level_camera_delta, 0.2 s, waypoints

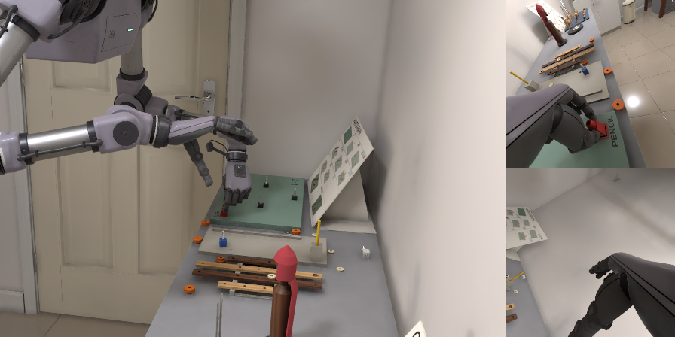R -31 344 1094, 71 71 0, 64 -64 42, 96, tips 15 -12 123, 26 105 124, 5 106 125, -16 106 122, -40 102 103. L -42 641 1572, -15 98 15, -22 -19 96, 4, tips 15 -33 124, 22 -59 125, 5 -46 63, -12 -43 56, -28 -40 51. Base. Camera 690, 2 31 95, 100 -6 0

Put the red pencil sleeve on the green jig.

Ri500500500m500500500r500500500 L500501500496500497496t505480493i498519492m500501501r500500500l500501501 B500500500
